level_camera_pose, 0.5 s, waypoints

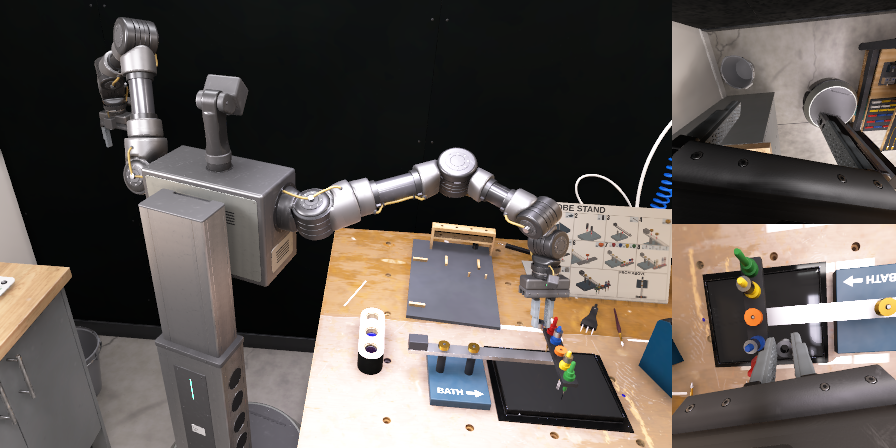R 541 904 1045, 1 94 -34, -100 -1 -5, 20. L -714 738 1724, 0 100 0, 92 0 -39, 110. Base. Camera 1083, 1 51 86, 100 -2 0
R635726511501594466400499495020 L322685681500600500592500461110 B500500500

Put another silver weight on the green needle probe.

R645719483503594466400500492017 L321685681
